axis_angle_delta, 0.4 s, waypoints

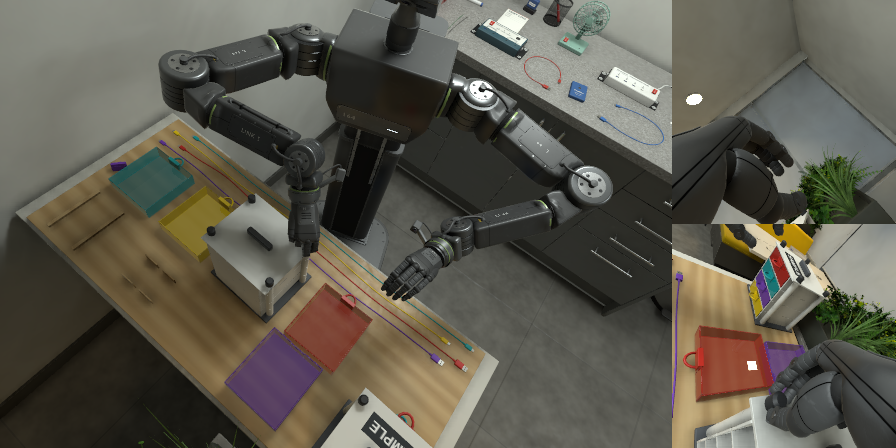R 482 -41 220, 0 -1 -100, 91 42 0, 10, tips 11 29 105, 20 52 105, 5 52 105, -9 36 47, -18 35 42. L 546 148 280, 75 -44 -50, -43 25 -86, 26, tips 13 -20 104, 17 -59 105, 3 -58 105, -10 -59 102, -23 -61 92. Base. Camera 890 41 1010, -52 -4 -85, -30 94 14

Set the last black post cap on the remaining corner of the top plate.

right position: 0.0 0.0 -0.1; rotation: -0.69 0.65 0.30 0.1; gripper: 1.0; thumb: 0.0 -0.1 0.0; index: 0.0 0.1 0.0; middle: 0.0 0.0 0.0; ring: 0.0 0.0 0.0; little: 0.0 0.0 0.0
left position: 0.0 0.0 0.0; gripper: 2.6; thumb: 0.0 0.0 0.0; little: 0.0 0.0 0.0
base: 0.0 0.0 0.0
